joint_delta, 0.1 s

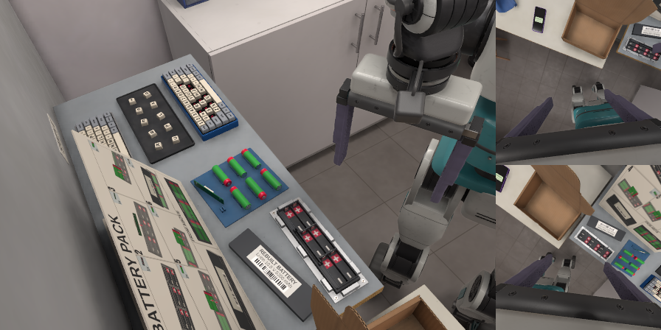R joints -32 137 57 107 130 -90 52, 384 -215 264, 0 0 -100, 0 -100 0, 128. L joints 141 30 -93 108 -41 97 -100, 291 92 325, 0 0 -100, 0 -100 0, 128. Torso joints 390. Base. Camera 766 -167 719, -51 -39 -77, -52 85 -8

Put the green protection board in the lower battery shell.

R506490489500496498513500 B500500500
